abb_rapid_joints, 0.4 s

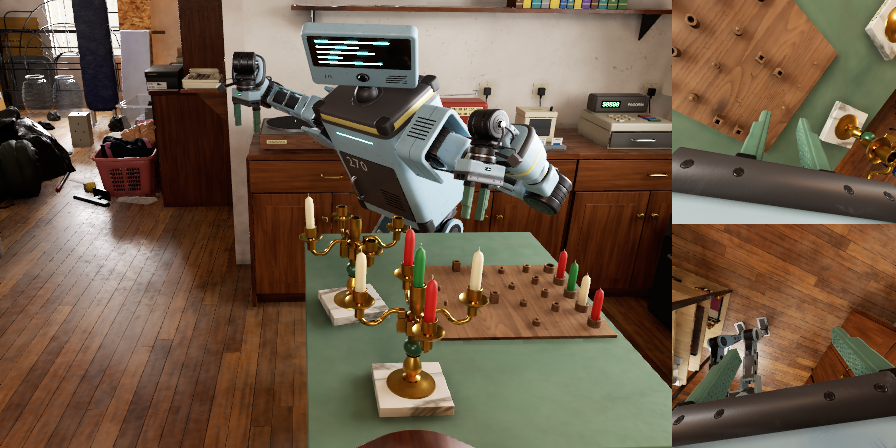R joints 158 84 -91 127 -63 115 -130, 320 -388 233, 0 0 -100, 0 -100 0, 110. L joints -18 69 89 123 86 -115 -92, 297 568 201, 30 15 -94, 94 -20 26, 32. Torso joints 366. Base. Camera 1362 1376 702, -58 -72 -38, -78 63 1
T_ROB_R: MoveAbsJ [157.6,83.5,-91.1,127.3,-62.7,115.4,-129.9], vmax, fine, tool0;
T_ROB_R: g_MoveTo 110.0;
T_ROB_L: MoveAbsJ [-18.2,69.1,89.2,123.2,86.0,-114.8,-92.0], vmax, fine, tool0;
T_ROB_L: g_MoveTo 32.4;
Set_torso [365.8];
Set_base [0.0,0.0,0.0];

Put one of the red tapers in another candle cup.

T_ROB_R: MoveAbsJ [157.5,83.5,-91.1,127.3,-62.8,115.3,-129.9], vmax, fine, tool0;
T_ROB_L: MoveAbsJ [-37.7,57.6,103.3,118.7,87.0,-114.7,-96.0], vmax, fine, tool0;
Set_base [-0.1,0.0,0.0];
